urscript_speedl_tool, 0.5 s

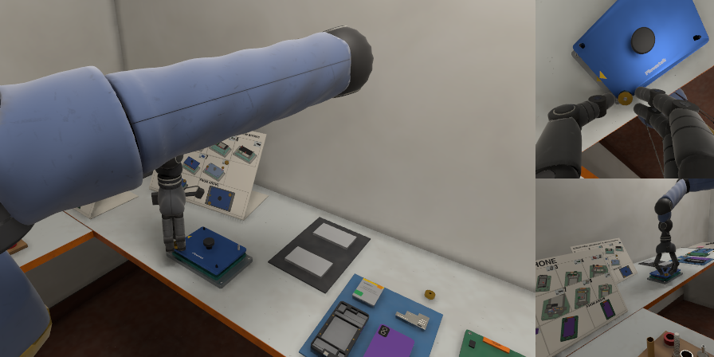R -233 628 800, 0 100 0, 22 0 -98, 31, tips 0 -28 176, 15 26 178, -15 27 178. Base. Camera 695, 2 47 88, 100 -4 0

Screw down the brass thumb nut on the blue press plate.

speedl(in_tool([0.000, 0.000, 0.011, 0.00, 0.00, -1.23]), a=5)
rq_move(202)
set_thumb([0.000, 0.000, 0.000])
set_index([0.000, 0.000, 0.000])
set_middle([0.000, 0.000, 0.000])
set_base([0.000, 0.000, 0.000])
